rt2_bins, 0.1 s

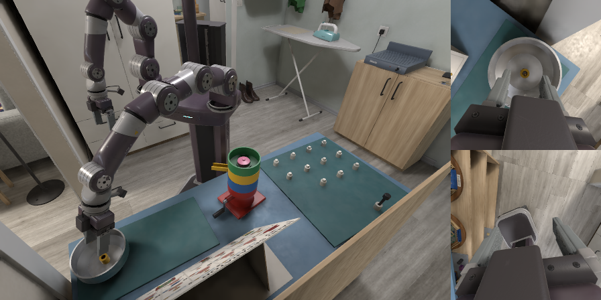R 310 -244 211, 14 -3 -99, -21 -98 0, 94. L 694 70 115, 38 -7 -92, -18 -98 0, 54. Base. Camera 843 552 740, -70 -32 -64, -40 92 -1

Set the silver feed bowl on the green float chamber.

0 128 128 128 128 128 128 0 129 128 124 128 128 128 135 128 128 128
